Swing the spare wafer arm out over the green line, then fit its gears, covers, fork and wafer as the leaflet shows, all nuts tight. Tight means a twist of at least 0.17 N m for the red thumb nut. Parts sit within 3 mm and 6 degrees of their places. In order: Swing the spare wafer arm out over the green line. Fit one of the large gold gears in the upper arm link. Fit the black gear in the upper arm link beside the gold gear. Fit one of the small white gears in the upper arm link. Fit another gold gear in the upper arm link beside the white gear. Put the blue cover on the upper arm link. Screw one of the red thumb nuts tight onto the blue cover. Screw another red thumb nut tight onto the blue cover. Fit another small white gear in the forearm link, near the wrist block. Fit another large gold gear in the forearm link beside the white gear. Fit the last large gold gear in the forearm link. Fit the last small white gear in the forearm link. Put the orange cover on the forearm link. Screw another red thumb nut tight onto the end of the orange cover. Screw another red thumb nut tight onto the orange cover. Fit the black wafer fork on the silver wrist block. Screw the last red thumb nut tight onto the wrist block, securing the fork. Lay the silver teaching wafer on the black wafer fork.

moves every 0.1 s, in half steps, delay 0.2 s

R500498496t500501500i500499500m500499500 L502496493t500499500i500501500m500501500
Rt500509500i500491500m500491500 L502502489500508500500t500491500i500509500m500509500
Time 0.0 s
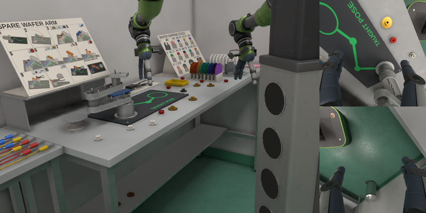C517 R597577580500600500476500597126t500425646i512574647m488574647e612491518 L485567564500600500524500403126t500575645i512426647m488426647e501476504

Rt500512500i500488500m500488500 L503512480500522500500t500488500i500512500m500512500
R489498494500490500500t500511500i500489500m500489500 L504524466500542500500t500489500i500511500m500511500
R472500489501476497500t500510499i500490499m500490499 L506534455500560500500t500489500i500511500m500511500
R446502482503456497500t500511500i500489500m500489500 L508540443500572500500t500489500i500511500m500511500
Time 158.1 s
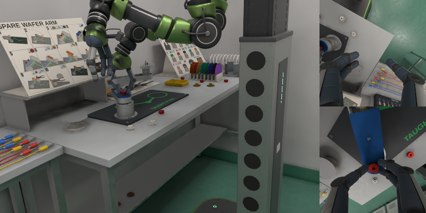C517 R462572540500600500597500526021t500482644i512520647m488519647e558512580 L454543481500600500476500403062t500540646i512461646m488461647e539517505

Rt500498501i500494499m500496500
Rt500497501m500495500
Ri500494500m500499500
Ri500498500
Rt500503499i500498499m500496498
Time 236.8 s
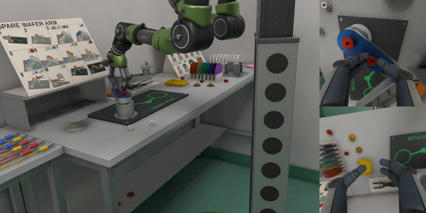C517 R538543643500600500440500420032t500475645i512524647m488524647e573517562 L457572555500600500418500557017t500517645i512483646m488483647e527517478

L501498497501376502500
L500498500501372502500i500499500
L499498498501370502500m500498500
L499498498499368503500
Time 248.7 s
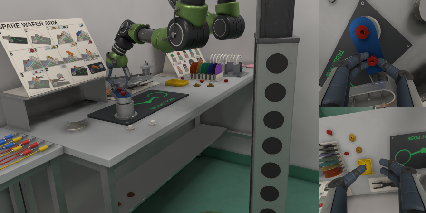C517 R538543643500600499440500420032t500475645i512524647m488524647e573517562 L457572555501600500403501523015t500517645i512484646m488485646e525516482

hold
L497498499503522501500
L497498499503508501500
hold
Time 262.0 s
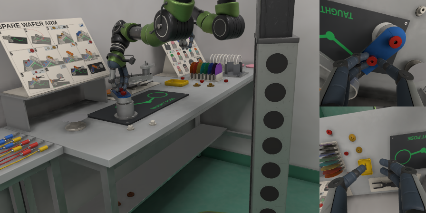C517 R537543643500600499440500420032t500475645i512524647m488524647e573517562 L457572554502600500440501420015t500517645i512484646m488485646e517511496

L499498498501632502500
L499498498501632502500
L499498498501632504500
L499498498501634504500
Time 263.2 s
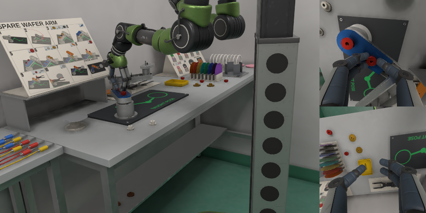C517 R538543643500600499440500420032t500475645i512524647m488524647e573517562 L457572555500600499420500560015t500517645i512484646m488484646e527517478

L499498496502486499500t500498499i500502499m500502499
L500498496502452499500t500501500i500499500m500499500
L500498496500416500500t500502500i500498500m500498500
L500498496500388500500
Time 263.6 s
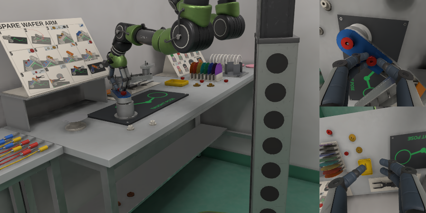C517 R538543643500600500440500420032t500475645i512524647m488524647e573517562 L457572555500600500416500554018t500517645i512483646m488483647e527517479

L499498498501376502500
L500498500501372502500
L500496500501370502500
L499496498499370503500
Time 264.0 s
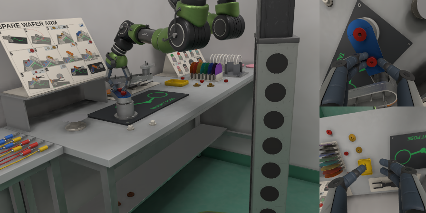C517 R537543642500600500440500420032t500475645i512524647m488524647e573517562 L457573554501600500400501494021t500519645i512481646m488481647e524516484

L501496497498368501500t500501500
L501498497498370501500m500499500
L501498497498376501500
L501498497498410501500
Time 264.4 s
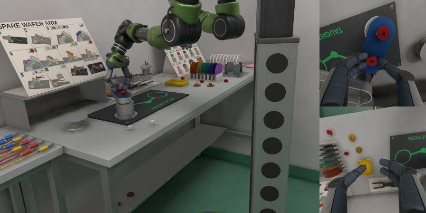C517 R538543643500600500440500420032t500475645i512524647m488524647e573517562 L457572555500600501428501430021t500519645i512481646m488481647e518512494

L501496497497448499500
L503498497499478498500
hold
hold
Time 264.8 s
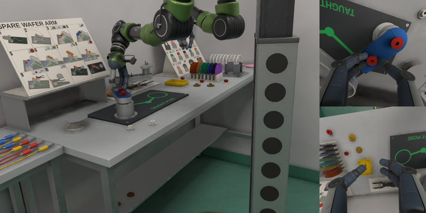C517 R537543643500600500440500420032t500475645i512524647m488524647e573517562 L457572555499600500460500408022t500520645i512481646m488480647e513509500

hold
L501498497t500497501i500503501m500504500
Li500504501m500505500
Lt500496500i500505500m500505500
Lt500501500i500500499m500505500
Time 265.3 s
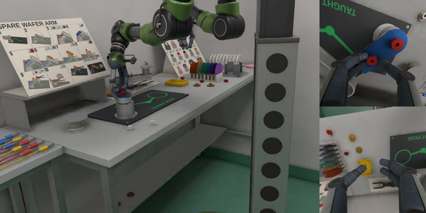C517 R538543642500600500440500420032t500475645i512524647m488524647e573517562 L457572554500600500461500408020t500519645i512482647m488482647e513509500

Lt500498499i500503499m500501500
Lt500494498i500506498m500503499
Lt500490497i500509498m500506498
Li500508498
L501500497500506500500t500492497
L501500497500540500500
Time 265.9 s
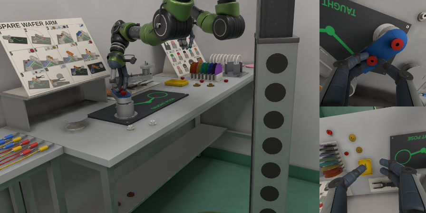C517 R538543643500600500440500420032t500475645i512524647m488524647e573517562 L457572554500600500461500408016t500517645i512483647m488485647e513509500

L502500499500580500500
L500498500501610502500m500505498
L502498499501626502500t500491497i500509497m500506497
L501498497501632502500t500490497m500507497
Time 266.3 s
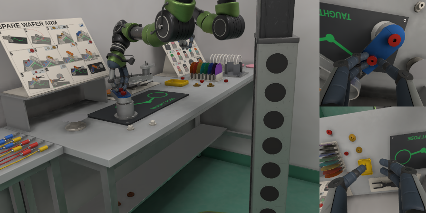C517 R538543643500600499440500420032t500475645i512524647m488524647e573517562 L457572555501600500434501425016t500517645i512483647m488485647e517511496

L501498497501634502500t500489496i500510496
L501498497501634502500
L501498497501634504500
L501498497501632504500i500509497
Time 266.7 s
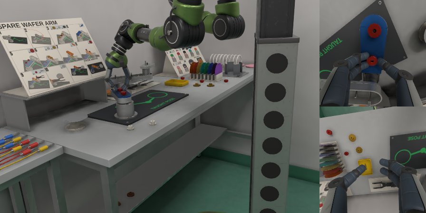C517 R538543643500600499440500420032t500475645i512524647m488524647e573517562 L457572555502600500401502487015t500517645i512484647m488485646e523515486

L501498497503626503500
L499498498503592503500
L499498498503554503500
hold
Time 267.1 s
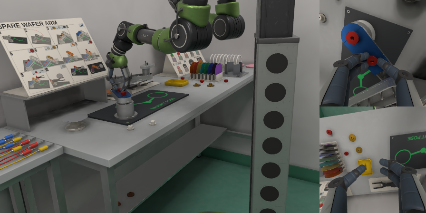C517 R538543643500600499440500420032t500475645i512524647m488524647e573517562 L457572555501600499415501552015t500517645i512484647m488485646e526517479

hold
hold
hold
L499498496500496500500t500492497i500507498m500506498
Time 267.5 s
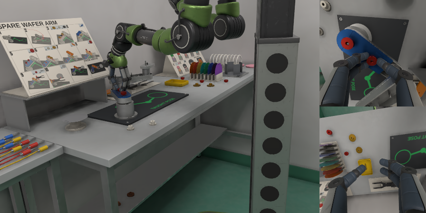C517 R538543643500600500440500420032t500475645i512524647m488524647e573517562 L457572555500600500420500560015t500517645i512483647m488485646e527517478

L499498496500486500500t500497499i500503499m500502499
L499498496500452500500t500501500i500499500m500499500
L500498496500418500500t500502500i500498500m500498500
L500498496500390500500t500503500i500497500m500498500
L499498496500376500500
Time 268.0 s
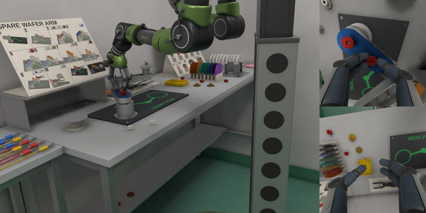C517 R538543643500600500440500420032t500475645i512524647m488524647e573517562 L457572555500600500413500549018t500518645i512482647m488483647e526517479

L499498498501370502500
L499496498499370503500
L501496497499370503500
L501498497498370501500
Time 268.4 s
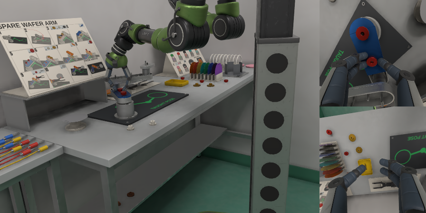C517 R537543642500600500440500420032t500475645i512524647m488524647e573517562 L457572554501600501401501486022t500520645i512480647m488481647e523515487

L501498497498368501500
L501498497498376501500
L501496497498408501500m500499500
hold
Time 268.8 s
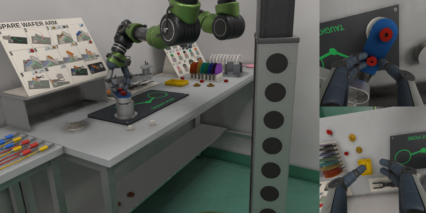C517 R538543643500600500440500420032t500475645i512524647m488524647e573517562 L457572554500600501435501424022t500520645i512480647m488481647e516511497

hold
Lt500501500
hold
hold
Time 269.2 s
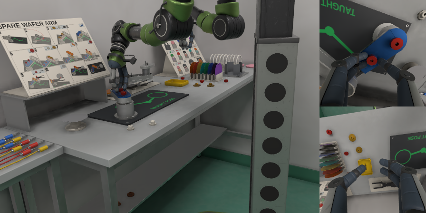C517 R537543643500600500440500420032t500475645i512524647m488524647e573517562 L457572554499600500461500408023t500520645i512480647m488480647e514509500

L501500497t500496500i500505500m500504500
Li500506500m500505500
Lt500496500i500506500m500505500
Lt500501500i500501499m500505500
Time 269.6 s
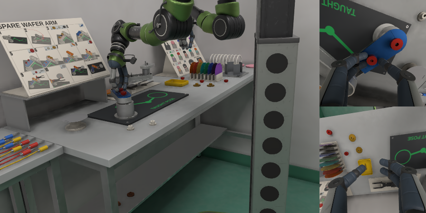C517 R538543643500600500440500420032t500475645i512524647m488524647e573517562 L457572554500600500461500408020t500519645i512481647m488482647e513509500

Lt500496499i500505498m500503499
Lt500487495i500512495m500509496
Lt500482492i500516494m500513494
hold
L501498497500502500500t500484493
L501498497500514500500t500485494
L501498497500530500500
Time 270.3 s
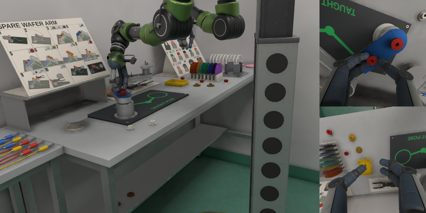C517 R537543643500600500440500420032t500475645i512524647m488524647e573517562 L457572554500600500461500408014t500516644i512483647m488486646e513509500

L501498497500546500500
L501498497500556500500t500484493i500516494m500512495
L501498497500562500500
L501498497501564502500
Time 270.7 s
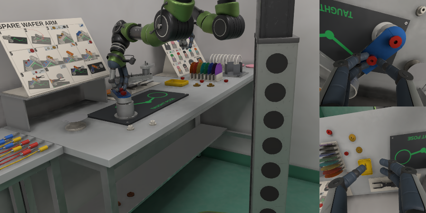C517 R538543643500600499440500420032t500475645i512524647m488524647e573517562 L457572554500600500446500416014t500516644i512483647m488486646e516510497

L501498497501564502500t500482492i500518493m500514494
L501498497501564502500t500480491i500520492m500516494
L501498497501564502500t500479490i500521492m500517493
L501498497501564502500m500516493
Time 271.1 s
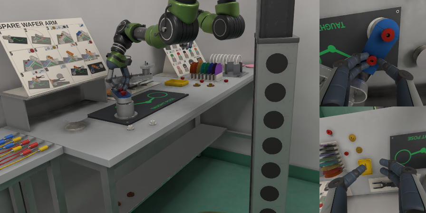C517 R538543643500600499440500420032t500475645i512524647m488524647e573517562 L457572555500600500421500439014t500516644i512483647m488486646e519513493

L501498497501564502500i500521491
L501496497500562500500
L501496497500552500500
L500496496501540502500
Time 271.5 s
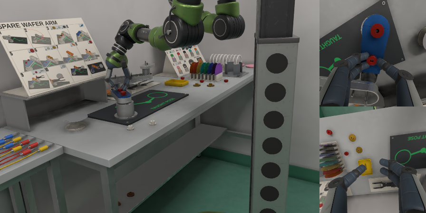C517 R538543643500600499440500420032t500475645i512524647m488524647e573517562 L457572555500600500405500469013t500516644i512483647m488487646e522515488

L500498496501530502500
L500498496501524502500
L501498497500500500500
hold
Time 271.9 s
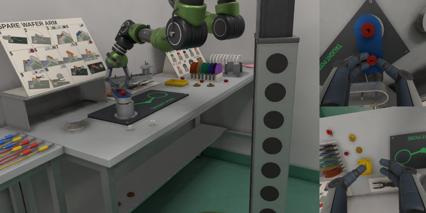C517 R538543643500600499440500420032t500475645i512524647m488524647e573517562 L457572555500600500400500490013t500516644i512483647m488487646e524515485

hold
hold
hold
Rt500501500i500499500m500499500 Lt500480491m500514494
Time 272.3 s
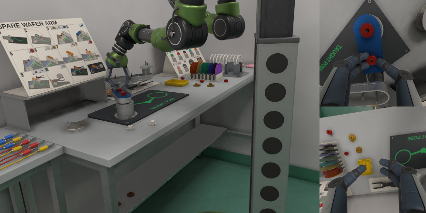C517 R538543643500600500440500420032t500475645i512524647m488524647e573517562 L457572555500600500401500489013t500516644i512483647m488487646e523515486

Rt500502500i500498500m500498500 Lt500490496i500510496m500507497
Rt500508497i500494498m500494498 Lt500501500i500500501m500499500
Rt500503499i500498499m500497499 Lt500502500i500499500m500498500
Rt500508498i500494499m500494499 Lt500503500i500498500m500498500
Rt500499501i500500501m500500501 Lt500503500i500497499m500497500
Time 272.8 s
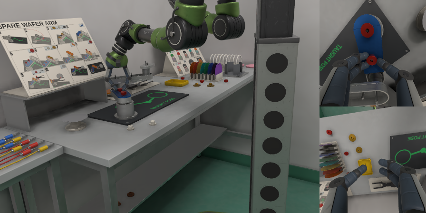C517 R538543643500600500440500420023t500480644i512520645m488520646e573517562 L457572555500600500401500489017t500517644i512481648m488485646e523515486

Rt500504499i500496499m500496499 Lt500506500i500495499m500493500
Rt500496502i500502501m500502501 Lm500492500
Lt500503501
Lt500502501i500499500m500497500
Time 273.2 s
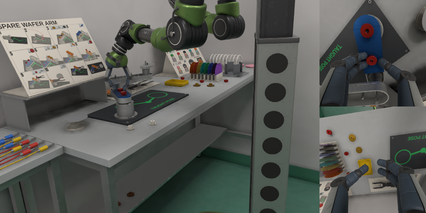C517 R538543642500600500440500420018t500482644i512518645m488518646e573517562 L457572555500600500401500489027t500523645i512477646m488479646e523515486

hold
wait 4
R491498486500496500500
R475500469500492500500
R453500443500486500500 L501486497
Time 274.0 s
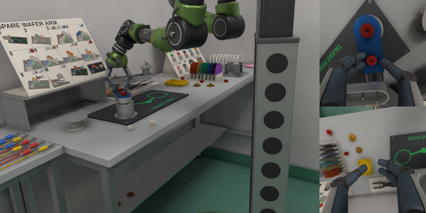C517 R537543642500600500440500420024t500479646i512520647m488520647e573517562 L457572555500600500401500489031t500525645i512476646m488476646e523515486

R431502421500480500500 L503468497
R419502405500474500500 L504450483500496500500
R413504396501470502500 L507442461500488500500
R417506388499466503500 L510442430500476500500
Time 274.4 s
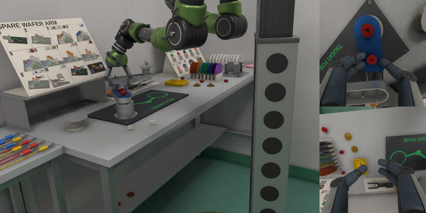C517 R530543634501600500447500415024t500479646i512520647m488520647e577517561 L457570555500600500401500489031t500525645i512476646m488476646e524515485

R422508384498464501500 L512450397500466500500
R427510382498460501500 L516458374500458500500
R434514378498458501500 L517466361500452500500
R443518374498456501500 L517470354500450500500
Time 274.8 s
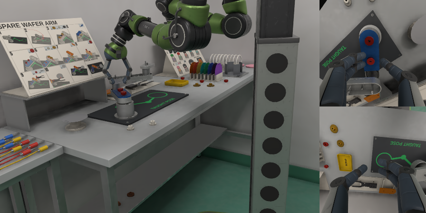C517 R516544617501600500463501407024t500479646i512520647m488520647e583516565 L458561544500600501403500476031t500525645i512476646m488476646e528517478

R449522372498454501500 L516472352499448498500
R454524370498452501500 L518474352499450498500
R458528366498450501500 L519476354497450499500
R461530363496450501500 L519476354498450501500
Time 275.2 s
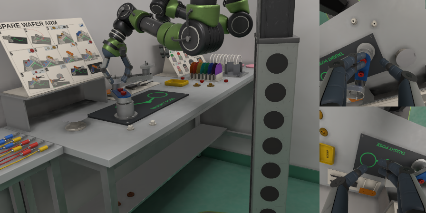C517 R507547598501600501486501401024t500479646i512520647m488520647e586516572 L461556521500600502413501451031t500525645i512476646m488476646e536518467

R463534358496450501500 L519476354498448501500
R462536356496452501500 L518478352498448501500
R461540354498452501500 L518478352497448499500
R457542354498454501500 L520480351497450499500
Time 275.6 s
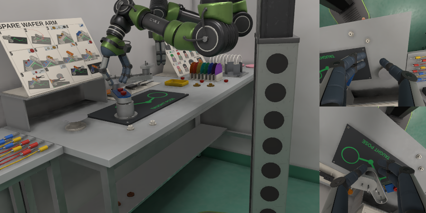C517 R500552577501600501513501401024t500479646i512520647m488520647e583516578 L463552498500600502430501429031t500525645i512476646m488476646e545518461

R454546353498456501500 L520480351497450499500
R449548355498458501500 L523480352497450499500
R446552358498460501500 L523480352498450501500
R443556361498460501500 L525482353498450501500
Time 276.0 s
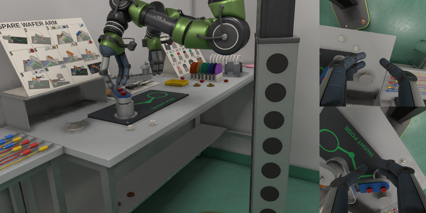C517 R493559554500600501537501407024t500479646i512520647m488520647e572518577 L466549475500600502452501412031t500525645i512476646m488476646e553517461

R439562363496462501500 L526482355498452501500
R438566365496462501500 L527484359497454499500
R436572370497462499500 L530484360497456499500
R438570382498464501500 L530484366497460499500
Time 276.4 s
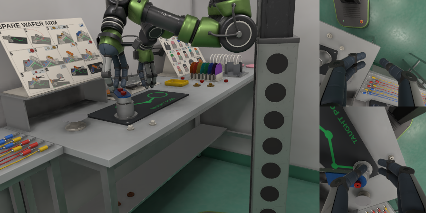C517 R484568532500600501556501417024t500479646i512520647m488520647e560518569 L470546452500600502477502403031t500525645i512476646m488476646e556516466

R442566398498468501500 L529486375497462499500
R452556418498474501500 L526488394497468499500
R462544440498480501500 L523490414497474499500
R474532459498486501500 L518492435497480499500
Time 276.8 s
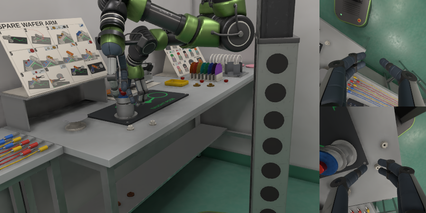C517 R475579514500600501570501429024t500479646i512520647m488520647e549516558 L474544431500600502499502400031t500525645i512476646m488476646e552517471

R484520474498490501500 L514494454498486501500
R490512485 L510496470498490501500
R495506491
R499502496498498501500 L504498494
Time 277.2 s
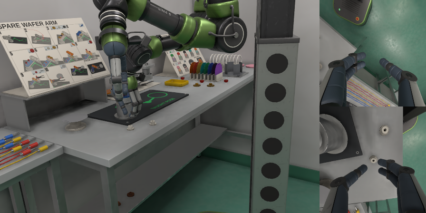C517 R470585507501600501576500435024t500479646i512520647m488520647e545514553 L477543421500600502510502400031t500525645i512476646m488476646e549517472

hold
R502500499
hold
hold
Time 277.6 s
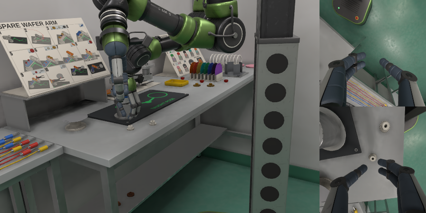C517 R469585506500600500577500436024t500479646i512520647m488520647e544514553 L477543419500600501512501401031t500525645i512476646m488476646e548517472

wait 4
R503498503 L503498503
L504498505
hold
hold
hold
R501500504
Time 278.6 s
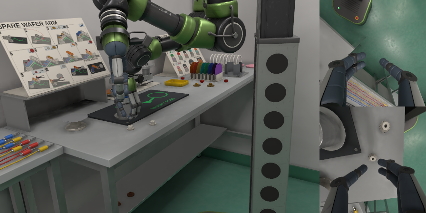C517 R470585506500600500577500436024t500479646i512520647m488520647e544514553 L477543420500600501511501401031t500525645i512476646m488476646e548517472

R503512507
R504526511
R506540510501500502500
R505546509
R504544505
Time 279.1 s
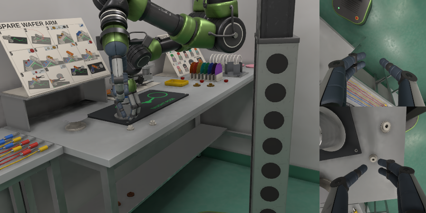C517 R470588507500600500577500436024t500479646i512520647m488520647e544514553 L477543420500600501511501401031t500525645i512476646m488476646e548517472

R503538503
R503528501
R503520501
hold
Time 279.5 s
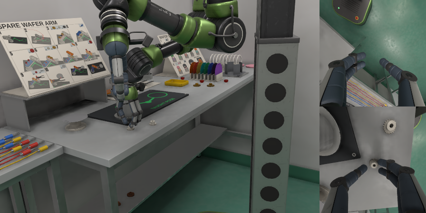C517 R470595507500600501577501436024t500479646i512520647m488520647e543513552 L477543420500600501511501401031t500525645i512476646m488476646e548517472

hold
hold
hold
Rt500505500i500495500m500495500
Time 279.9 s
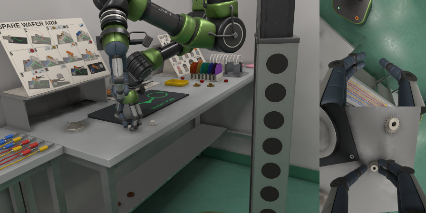C517 R470597507500600500577501436024t500479646i512520647m488520647e543513552 L477543420500600501511501401031t500525645i512476646m488476646e548517472

hold
Rt500505500i500495500m500495500
Rt500505500i500495500m500495500
Rt500505500i500495500m500495500
Rt500501500i500499500m500499500
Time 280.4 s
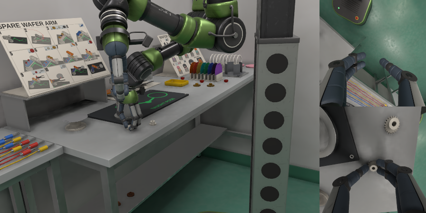C517 R470597507500600500577501436015t500483646i512515647m488515647e543513552 L477543420500600501511501401031t500525645i512476646m488476646e548517472

Rt500504498i500497499m500498499
Rt500506497i500496498m500497498
R503490503
R503474503t500506498i500495498m500495498
R504450509498504501500
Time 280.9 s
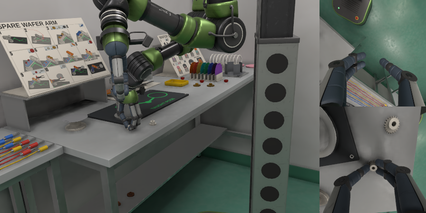C517 R470597507500600500577501436011t500486645i512514647m488513646e543513552 L477543420500600501511501401031t500525645i512476646m488476646e548517472

R505424524497508499500m500495499
R510402548497516499500
R513390572497524497500
R516388597499532496500
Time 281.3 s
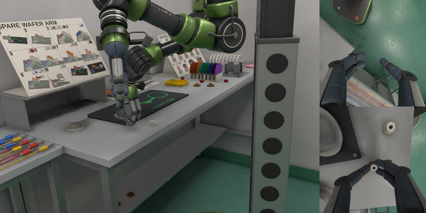C517 R470589509500600500575500434010t500487645i512514647m488513647e546515556 L477543420500600501511501401031t500525645i512476646m488476646e548517472

R514392615499538496500
R512400628499540496500
R510412639499542496500
R507424647499542498500
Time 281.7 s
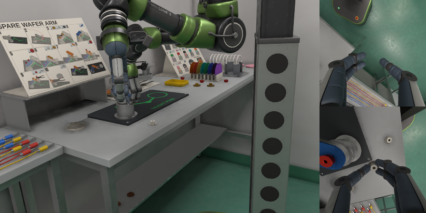C517 R472571524501600498563498422010t500487645i512514647m488513647e552517564 L477543420500600501511501401031t500525645i512476646m488476646e548517472

R503436653499542498500
R501444658499542498500
R499450661497542499500 L503498501
R502460658497542499500
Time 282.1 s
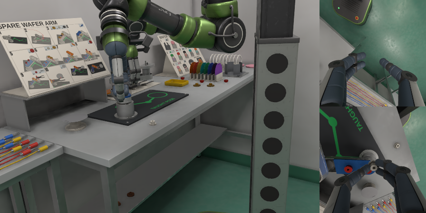C517 R472559546501600496544496410010t500487645i512514647m488513647e556518569 L477543420500600501511501401031t500525645i512476646m488476646e548517472

R508470651497538499500
R511482631499534498500
R515498606500526500500
R514512576500520500500
